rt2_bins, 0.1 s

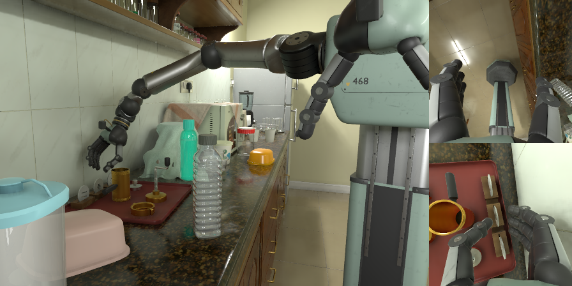R 379 -800 947, 54 1 -84, 33 -92 20, 28, tips 0 -23 145, 23 22 146, 0 22 146, -23 22 146. L 585 63 1152, 0 0 -100, 0 -100 0, 126, tips 0 76 145, 23 -74 147, 0 -74 147, -23 -74 147. Base. Camera 964 137 1191, -78 -61 -16, -61 79 1

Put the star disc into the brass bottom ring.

0 129 128 126 128 128 128 198 128 128 128 128 128 128 128 128 128 128 128 128 128 128 128 128 128 128 0 128 128 128 128 128 128 128 128 128 128 128 128 128 128 128
